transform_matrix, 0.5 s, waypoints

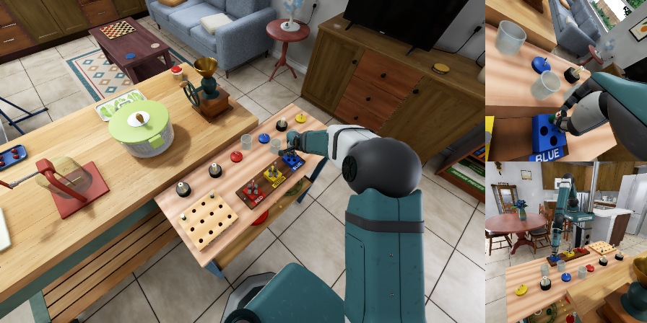R 484 500 76, 5 -2 -100, 61 79 1, 2, tips 15 34 124, 16 58 125, 7 45 63. Base. Head 50 57. Camera -15 227 805, 35 42 -84, 77 -64 0
matrix: -0.793 0.607 0.051 0.484 0.607 0.794 -0.022 0.500 -0.054 0.014 -0.998 0.076; gripper: 0.002; thumb: 0.015 0.034 0.124; index: 0.016 0.058 0.125; middle: 0.007 0.045 0.063
base: 0.000 0.000 0.000
head: 0.872 0.995

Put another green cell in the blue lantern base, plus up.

matrix: -0.793 0.607 0.051 0.484 0.607 0.795 -0.021 0.500 -0.053 0.014 -0.998 0.060; gripper: 0.000; thumb: 0.015 0.035 0.124; index: 0.016 0.057 0.125; middle: 0.007 0.045 0.062
